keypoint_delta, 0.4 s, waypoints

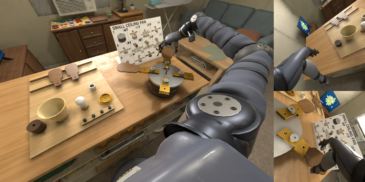R 213 379 664, 6 97 23, -98 1 21, 88, tips 15 -5 124, 23 98 126, 6 98 126, -10 41 63, -22 39 58. L -466 281 -36, 0 100 0, 64 0 -77, 96, tips 15 12 123, 21 -106 124, 4 -106 125, -13 -107 122, -28 -104 102. Base. Head -40 50. Camera 530, 0 77 64, 100 0 0

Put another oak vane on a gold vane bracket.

R500486500496500501505500500t500500500i500500500m500501500r500500502l500500502 L500500500 B500500500 E500500
